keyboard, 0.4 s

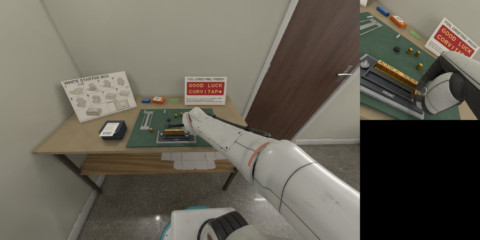R 41 516 502, -1 99 15, 4 -15 99, 0, tips 21 50 176, 23 80 177, 9 64 89, -14 61 79, -31 59 72. Base. Head -3 40. Camera 590, 0 64 77, 100 0 0

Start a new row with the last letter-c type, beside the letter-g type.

> f2 s3 x1
